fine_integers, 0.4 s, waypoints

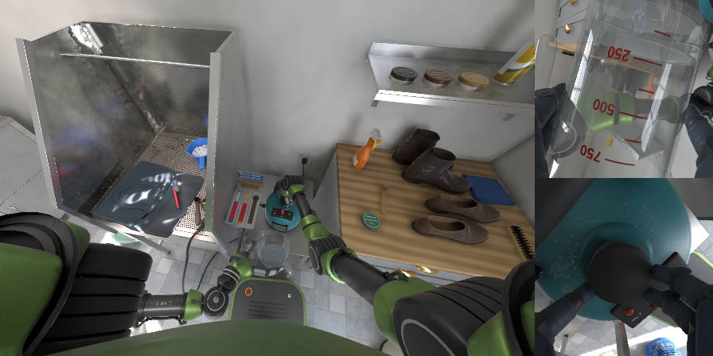R 586 -45 742, -12 -9 -99, -75 -65 15, 47, tips 0 -35 144, 12 33 146, -12 25 145. L 258 7 949, 49 -85 -20, 84 52 -17, 113, tips 0 67 147, 12 -60 149, -12 -67 148. Base. Head 5 55. Camera 105 10 1650, 57 5 -82, 9 -100 0
58556,-4451,74177,27326,-12498,-1129,4673,0,-3503,14449,1152,3304,14641,-1151,2458,14490,25751,743,94921,7888,16831,-8733,11286,0,6683,14743,1151,-5963,14869,-1152,-6662,14816,0,0,0,860,9597

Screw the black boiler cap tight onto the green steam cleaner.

58536,-5006,76863,27542,-11876,-1092,5792,0,-4181,14468,1151,4023,14658,-1152,3455,14567,25729,699,94968,7884,16829,-8735,9782,0,4411,15155,1151,-3047,14964,-1151,-5605,15073,-6,-18,-8,837,9600
